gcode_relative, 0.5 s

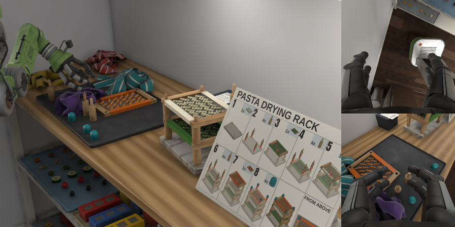R 528 -112 137, 26 -73 -64, -94 -34 0, 42, tips 18 -29 147, 18 29 146, -18 29 146, -18 -29 147. L 246 438 68, 0 0 -100, 0 -100 0, 126, tips 18 74 147, 18 -74 147, -18 -74 147, -18 74 147. Base. Camera -744 -1438 803, 73 55 -41, 58 -81 -5

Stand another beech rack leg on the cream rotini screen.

T1 G91 G1 X0.2 Y6.5 Z-13.0 A0.0 B0.0 C0.0 S42.5
